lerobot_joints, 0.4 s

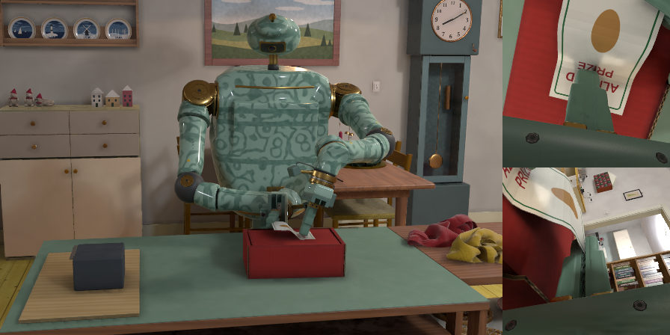R joints 43 12 -76 90 -14 -114 40, 547 -81 111, 93 -38 0, -1 -1 100, 2. L joints 76 9 -71 62 97 -87 -19, 585 -2 97, 14 -36 -92, -99 2 -16, 0. Torso joints 344. Base. Camera 2117 -384 545, -97 16 -18, 16 99 1
{"right_j1.pos": 42.9, "right_j2.pos": 12.2, "right_j3.pos": -75.7, "right_j4.pos": 89.6, "right_j5.pos": -13.9, "right_j6.pos": -114.2, "right_j7.pos": 40.3, "right_grip.pos": 2, "left_j1.pos": 75.6, "left_j2.pos": 8.6, "left_j3.pos": -70.9, "left_j4.pos": 62.4, "left_j5.pos": 97.1, "left_j6.pos": -86.7, "left_j7.pos": -18.9, "left_grip.pos": 0, "t1.pos": 343.5, "forward.pos": 0.0, "left.pos": 0.0, "turn_left.pos": 0.0}

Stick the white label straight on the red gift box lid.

{"right_j1.pos": 43.0, "right_j2.pos": 12.5, "right_j3.pos": -75.6, "right_j4.pos": 89.9, "right_j5.pos": -13.8, "right_j6.pos": -114.2, "right_j7.pos": 40.2, "right_grip.pos": 0, "left_j1.pos": 75.1, "left_j2.pos": 8.6, "left_j3.pos": -71.0, "left_j4.pos": 62.0, "left_j5.pos": 96.6, "left_j6.pos": -86.3, "left_j7.pos": -19.5, "left_grip.pos": 0, "t1.pos": 343.3, "forward.pos": -0.1, "left.pos": 0.1, "turn_left.pos": 0.0}
